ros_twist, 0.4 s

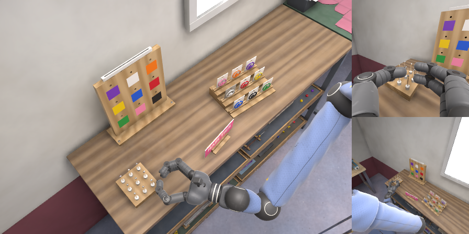R 659 55 112, 94 32 -7, 33 -95 0, 15, tips 0 -20 159, 15 17 160, -15 17 160. Base. Camera 340 300 1069, 37 -41 -83, -79 -61 -5

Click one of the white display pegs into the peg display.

twist: {linear: {x: 0.010, y: 0.013, z: -0.089}, angular: {x: 0.00, y: 0.00, z: 0.00}}
gripper: {position: 0.014}
thumb: {thumb_x: 0.000, thumb_y: 0.000, thumb_z: 0.000}
index: {index_x: 0.000, index_y: 0.000, index_z: 0.000}
middle: {middle_x: 0.000, middle_y: 0.000, middle_z: 0.000}
cmd_vel: {linear: {x: 0.000, y: 0.000}, angular: {z: 0.000}}
